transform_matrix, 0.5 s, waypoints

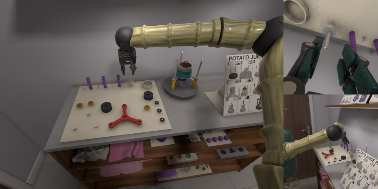R 776 40 153, 47 4 -88, -9 100 0, 38. Base. Head -3 41. Camera 134 -4 525, 75 -4 -66, -5 -100 0
matrix: -0.876 -0.088 0.474 0.776 -0.080 0.996 0.038 0.040 -0.475 -0.004 -0.880 0.153; gripper: 0.038
base: 0.000 0.000 0.000
head: -0.049 0.719

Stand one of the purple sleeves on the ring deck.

matrix: -0.819 -0.087 0.567 0.791 -0.068 0.996 0.054 0.108 -0.569 0.005 -0.822 0.107
